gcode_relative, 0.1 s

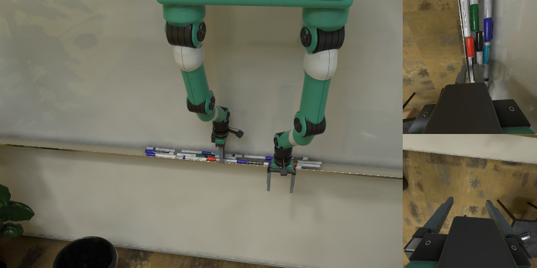R 151 -120 717, 0 0 -100, 0 -100 0, 80. L 284 138 748, 11 0 -99, 99 0 11, 17. Base. Camera -1226 -98 1910, 81 17 -56, 19 -98 -4

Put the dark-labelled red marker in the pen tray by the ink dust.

T2 G91 G1 X0.0 Y0.0 Z-1.5
